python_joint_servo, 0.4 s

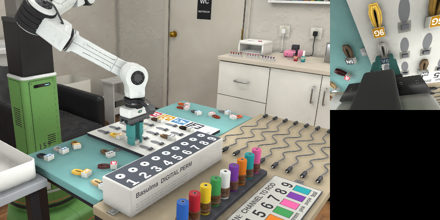R joints 62 82 -130 115 62 -59 -116, 732 -108 26, 0 0 -100, -1 100 0, 24. Torso joints 531. Base. Camera 1502 -888 494, -60 73 -31, 77 64 2
arm.servo_j([1.089, 1.429, -2.272, 2.013, 1.081, -1.027, -2.033])
arm.gripper.move(0.024)
torso.move(0.531)
base.move(0.000, 0.000, 0.000)

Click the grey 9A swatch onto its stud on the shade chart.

arm.servo_j([1.092, 1.432, -2.271, 2.019, 1.081, -1.029, -2.030])
arm.gripper.move(0.036)
